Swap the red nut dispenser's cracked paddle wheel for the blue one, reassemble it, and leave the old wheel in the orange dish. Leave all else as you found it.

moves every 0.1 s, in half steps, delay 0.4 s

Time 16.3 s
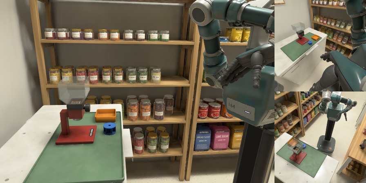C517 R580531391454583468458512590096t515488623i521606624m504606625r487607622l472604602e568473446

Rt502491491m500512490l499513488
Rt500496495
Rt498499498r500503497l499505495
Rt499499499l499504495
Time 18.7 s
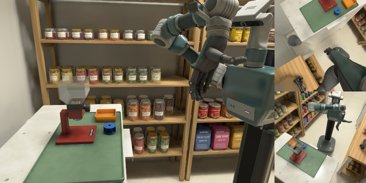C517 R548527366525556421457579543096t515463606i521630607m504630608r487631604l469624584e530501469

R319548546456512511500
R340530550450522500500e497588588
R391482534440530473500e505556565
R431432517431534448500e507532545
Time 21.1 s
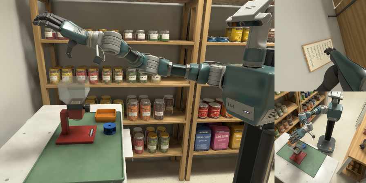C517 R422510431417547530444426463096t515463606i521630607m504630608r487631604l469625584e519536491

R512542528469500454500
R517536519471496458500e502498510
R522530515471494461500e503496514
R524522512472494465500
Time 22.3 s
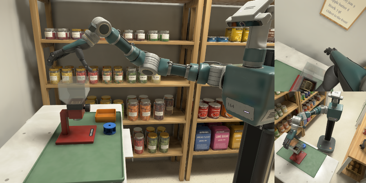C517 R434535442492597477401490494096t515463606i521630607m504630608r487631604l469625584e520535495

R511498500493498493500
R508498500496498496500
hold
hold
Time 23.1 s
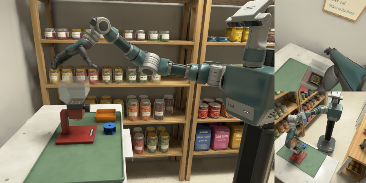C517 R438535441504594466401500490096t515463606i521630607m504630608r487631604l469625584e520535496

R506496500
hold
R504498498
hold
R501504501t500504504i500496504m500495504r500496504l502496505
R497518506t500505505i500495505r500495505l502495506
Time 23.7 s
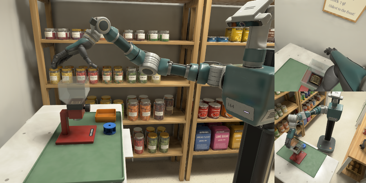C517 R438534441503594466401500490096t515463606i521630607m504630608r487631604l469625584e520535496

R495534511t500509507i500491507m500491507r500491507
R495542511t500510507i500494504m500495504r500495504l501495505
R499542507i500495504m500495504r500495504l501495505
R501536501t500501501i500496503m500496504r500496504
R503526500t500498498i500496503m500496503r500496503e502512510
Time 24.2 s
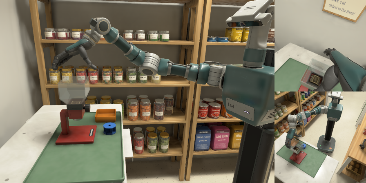C517 R437537442503594466401500490096t515467610i521626611m504626612r487627608l471620589e520537498

R504512498t500499499r500497502e499500504
Rt500502501
Rt500503502i500498501m500498501
Rt500501500i500500501m500499501r500498501l500499501
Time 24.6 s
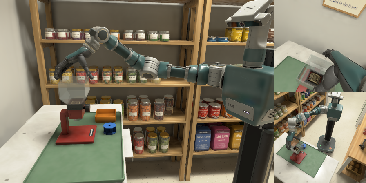C517 R436546444504594466401500490096t515475616i521619616m504619618r487620614l472615594e521542501

Rt500504503i500496503m500495503r500495503l500495504
Rt500504503i500496503m500495503r500495503
Ri500493504m500495503r500495503l500495504
Rt500503502i500494504m500495503r500495503l500496503
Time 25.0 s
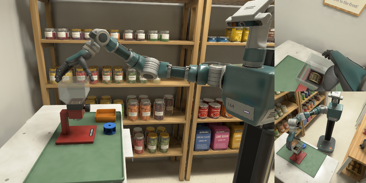C517 R436547444504594466401500490096t515476616i521616618m504617619r487618615l472615594e521542501

Rt500503501i500494503m500495503r500496503l500496503
Rt500505502i500494503m500495502r500495502l500493504
Rt500506503i500499501m500495501r500495501l500497502
Rm500495500r500494501l500499501
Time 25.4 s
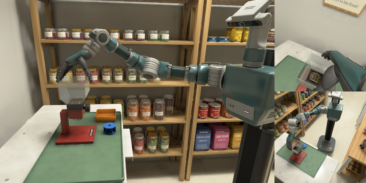C517 R436547444504594466401500490096t515480619i521611621m504611623r488612619l472609599e521542501

Rt500504502m500494500r500494500
Rt501508502i500494502m500497501r500497501l500498501
Rt501528505i500484504m500492501r500496501l500497502
Rt501547503i499475505m500487501r500493501
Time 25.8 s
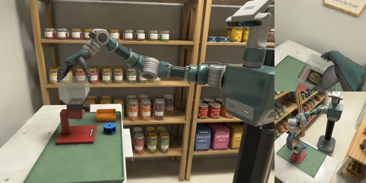C517 R436546444503594466401500490096t515485622i521608623m504605625r488606621l472606601e521542501

Rt502554500i499471505m500484501r500493501l499497502
Rt502556500i499469505m500481500r500493501
Rt502558499i499468504r501492501
Ri499468504
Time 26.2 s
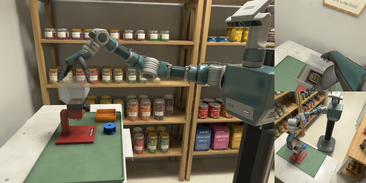C517 R436546444503594466401500490096t515488623i521606624m504603625r488603622l472605602e521542501

Ri499469504
hold
R507500498
R506492497
R504480498
R504466498
R507456498
R506468500t500559500i499471504m501483499l501498501
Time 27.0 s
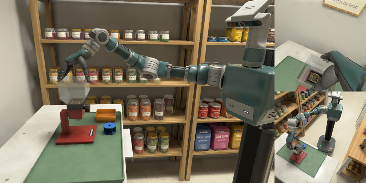C517 R436546444504594465401500489096t515488623i521605624m504602626r488603621l472604602e521541501

R500480500
hold
Rl499500500
hold
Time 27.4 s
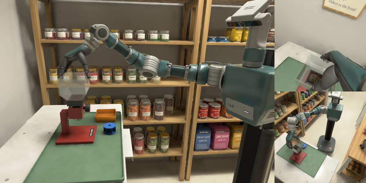C517 R436540443503594465401500490096t515487623i521604625m503601626r487602622l472604603e520538499

hold
R507486481t500556502i499474504m501485500
R506472462t500550503i500478504m501487500r500495501l500501500
R507458435t500546504i500481504m501488500
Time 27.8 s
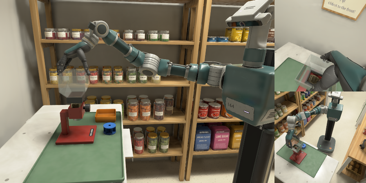C517 R436538444504594466401500490096t515486622i521603625m503601626r488601622l472604602e520537498

R508458416t500542505i499483504m501489500r500496501
R509486406497500500500t500540505i499484503m501490500l499499501
R507524408t500539505i499485503m501491500
R504564426497500500500t500537505r501497501
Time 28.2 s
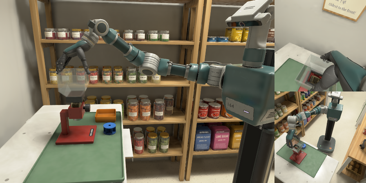C517 R436535439503594466401500490096t514486622i521603625m504601626r487601622l472605602e519533491

R506586442t500536505i499485503e494550492
R504598452l501500500e497556500
R506598453497500500500e499554499
R506598453t500535505i499486503r500498500l499500500
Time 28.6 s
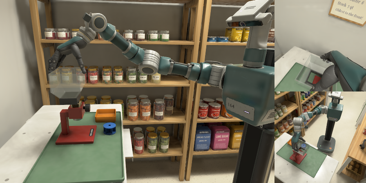C517 R437535419504593464401500490096t514486622i521604625m504602626r487602622l472605602e518534480

R506598456m501491500
R505594466499500501500
R504588476t500534505r500497501l500499501
R504568490
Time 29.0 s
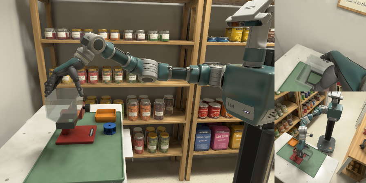C517 R437556409504593463401500490096t514486622i521604625m504602626r488602622l473605602e517545480

R504548496
R504528498i500487503l500501500
R504520498
hold
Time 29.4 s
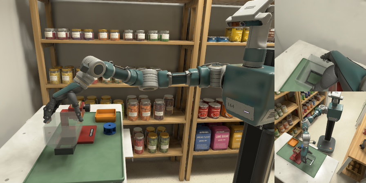C517 R437576402503593463401499490096t514486622i521604625m504602625r487602622l472604602e518556479

Rt501534505i499487503r501498500l499499501
hold
R503500500
Rt500526505i499490502m501493500l499500500
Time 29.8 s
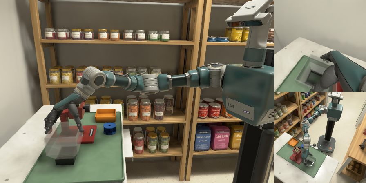C517 R437583402503593462401499489096t514486622i521604625m504602625r487602622l472605602e518558480

Rt500508502i500497501m500498500r500499500l501500500
Rt500499500i500501500m500501500r500501500l500501500
Ri500502499m500501500r500502500l500501499
Rt500499499i500502499m500502500r500503500l500502499
Rt500499499i500503499m500503500r500503500l500503498
Rt500494497i500509496m500508498r500507497l500504497
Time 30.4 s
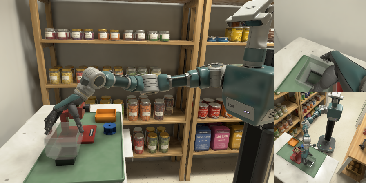C517 R437583402503593462401499489096t515485622i521604625m504602625r488602622l472605602e518558480

Rt500495496i500513493m500509496r500508496l499506495
Rt501498498i500507495l499504497
Rt502501500i500505497
Rt501502501i500499499l499504497
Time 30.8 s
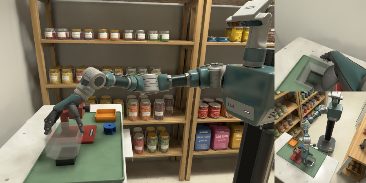C517 R437583402503593463401499489096t515483621i521606624m504605625r488606622l473606601e518558480

hold
Rt501501500
Rt500501500
Rt498499499i500502499m500502499r500502499l499504497
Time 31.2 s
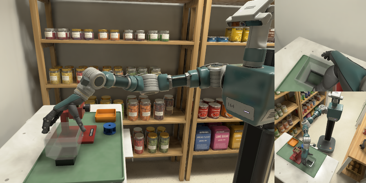C517 R437583402503593462401499490096t517479619i521614620m504613622r488613618l473607600e518558480

R504486498t498498499
R504474498t499497499i500503498m500503498r500504498l500504497
R504460498t497496498i500503498m500503497r500504497l500504497
R503456500t500497498r500503498
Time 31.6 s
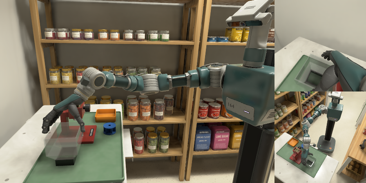C517 R437583402503593462401499490096t517481619i521613620m504613622r488614618l472609599e518558480

R503460500t498497498i500503498m500503498r500503498l500503497
R503474500t501498499
R503486500r500501499
hold
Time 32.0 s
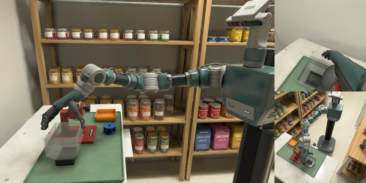C517 R437577402503593462401499490096t514477617i521616618m504617619r488618615l472614595e518555479

R504498498l499502498
hold
hold
Rt501501501i499498502m500493502r500498501
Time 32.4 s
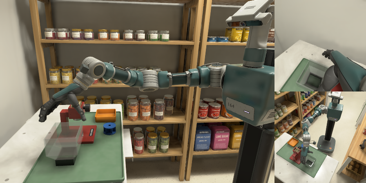C517 R437572402503593462401499490096t515475616i521619616m504619617r488620613l473614595e518553478

Rt501505503i497494504m500467501r499482504l500495504
Rt503509505i495490506m501436481r500438493l502465511
Rt502510506i495489506m502437460r502427466l505433494
Rt500508504m502463462r502447451l506435464
Rt498505502m501488476r502481461l505465455
Rl502492470
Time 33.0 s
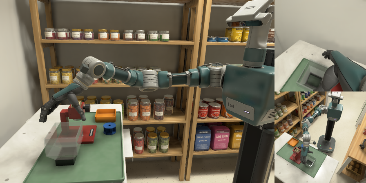C517 R437572402503593462401499490096t516478618i519615619m504596620r487607617l473610598e518553478

Rm500499495
R504498501501498501500r501500498l500501497
R512496508504490507500l500500499
R520496519512482514500l500500499
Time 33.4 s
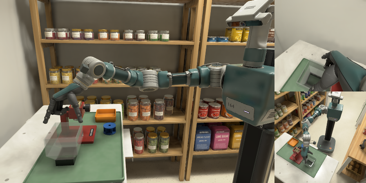C517 R437572402503593462401499490073t516487623i515606624m506545578r489540569l478539566e518553478

R531494532518472522500e503504552
R539492540522464526500
R542492546523460530500
R544492544525458532500t500501500i500499500
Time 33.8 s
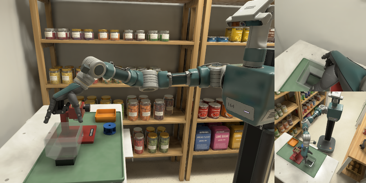C517 R438572404502594465401496485072t515488623i515606624m506544574r490540566l478539560e518554482

R541494544526458530500
R538494544525458529500t500503501i500498501
R534494543523458530500
R531494543523458530500t500505501i500495501
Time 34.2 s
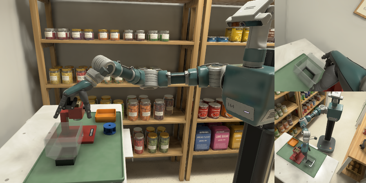C517 R445571413490597480411482458072t515488623i515606624m506544574r491540566l479539560e520555497

R527494545525458529500
R524494545526458530500t500504501i500496501
R521496545525458532500i500497501
R518498545523458530500t500508501i500492501m500500499r500500499l500500499e528490552
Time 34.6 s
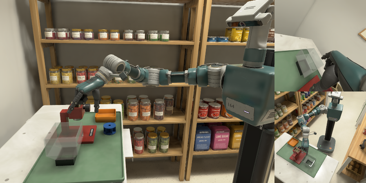C517 R452570423472596492434475429068t515491624i515603624m506544574r491540566l479539560e525556511

R515496545525458529500t500502500i500498500m500499500r499500500l501500500
R513494545526460530500t500505499i500495499
R510498542523460530500t499508499i499492499m500500501r500500501
R510498539522462529500t499510500i499490500
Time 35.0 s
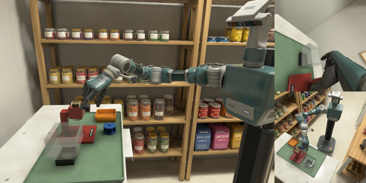C517 R456569433453588498464478409061t516495625i515597626m506544574r491540566l479539560e531555522

R508498532518470522500t500504500i500498500
R508496521513480515500t500509500i501491500m500500498r500500499l500501499
R505498510507490507500t500501500i500498500m500500499r499500500l500501500
R504498501503496503500t500503500i500497500
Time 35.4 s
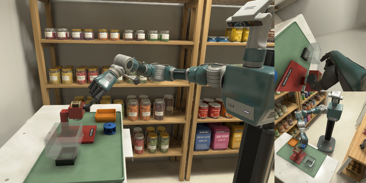C517 R457568442436576496497491400047t515504624i515588625m506543574r490540566l479539560e537553530

Rt500505500i500494500
Rt501515498i501484498m500500498r500500497l500500498
R500502500t500502500i500499500m500500501r501500500l500499500
R490512499501500499500
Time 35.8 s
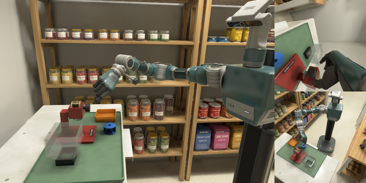C517 R458568446429571493510500400037t515511625i515582626m506544573r490540566l479540559e539553532

R480526498t499496501i499506501
R473532496t500499500i500501500
R472532495t500502500i500498500
R476528496
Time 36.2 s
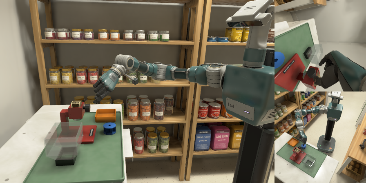C517 R457568446429570493510500401026t515518624i515575625m506543573r490540565l479539559e538553532

R482522496500500500500
R491510497
hold
hold
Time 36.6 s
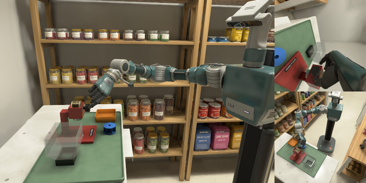C517 R451575446430571493510500401030t515516624i515577626m506544574r491540566l479539559e536556529

Rt500505500i500494500
hold
Rt500505500i500494500
Rt500505500i500494500
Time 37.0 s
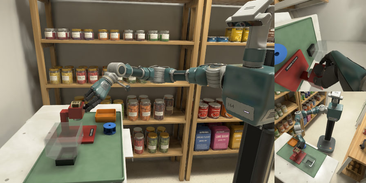C517 R449577446430571493510500401029t515517625i515577626m506544574r491540566l479539559e536557528

Rt500504500i500494500
Rt500501499i500497499
Rt501509498i501490497m500500498r500500499l500501499
Rt501518495i502482494m500500497r500500497l501500497
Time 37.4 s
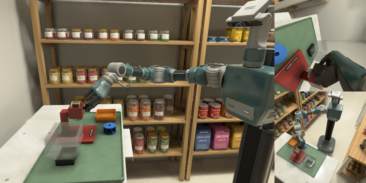C517 R449577446430571493510500401021t515522625i515571626m506544574r491540566l479539559e536557528

Rt502524494i503477493m500500497l501500497
Rm500500497r500500497l501501497
Rm500500497r500500497l501500497
Rm500500497l500500498
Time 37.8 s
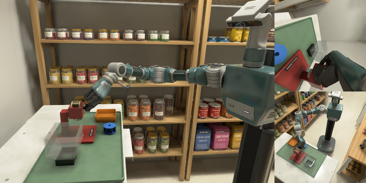C517 R449577446430571493510500401019t515523624i515569625m506544573r491540565l479539559e536557528

Rm500500497r499500497l500500498
hold
Rm500500497r500501497l500501498
R511498500
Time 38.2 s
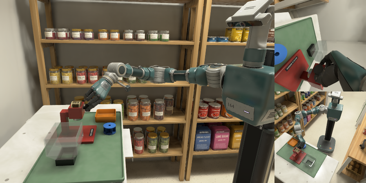C517 R449577446430571493510500401017t515524624i515569625m506544569r491540561l479539555e536557528

R528498502m500500497r500501498l500501498
R543498505
R551498504
R554496504m500501499r500501499l500501499
R557498504
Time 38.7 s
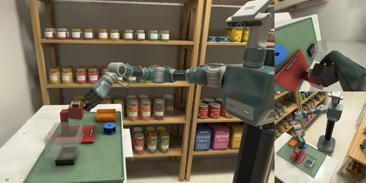C517 R450577446430571493510500401017t515524624i515569625m506544565r490541558l479540552e537557530

R551498504
R541498503r499502499
R528498502
hold
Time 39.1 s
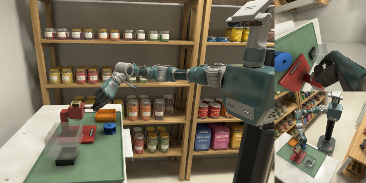C517 R461577447430571493510500401017t515524624i515569625m506544563r490541556l478541551e542555536

hold
hold
hold
R511510486501500496500e494498494
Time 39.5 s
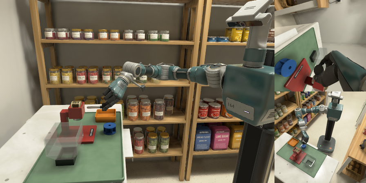C517 R468577448430571493510500400018t515524624i515569625m506545563r490543556l478542551e545554539

R518524470501500493500e488500489
R527540451503500489500e480512478
R534552441502500486500
R539560432502500483500
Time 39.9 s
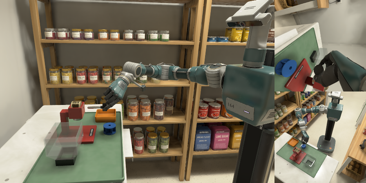C517 R468577448430571493510500400018t515524624i515568625m506545563r490543556l478542551e545554538

R539562430502500483500
R537566438501500484500t501522494
R528564453501500487500
R518554473
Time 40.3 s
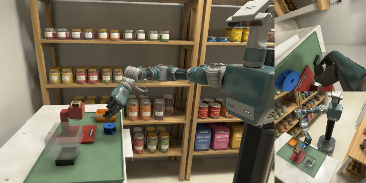C517 R474587437437578494510501401018t515524624i515568625m506545563r490543556l478542551e539558532

R507542490
R503528500
R503518500
hold
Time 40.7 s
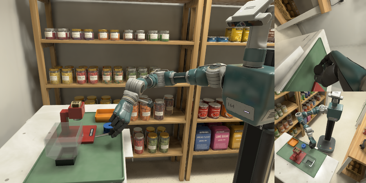C517 R480601426446584495510501401018t515524624i515568625m506545563r490543556l478542551e535564525

hold
hold
Rt501511497i502488497
Rt500501500i500499500
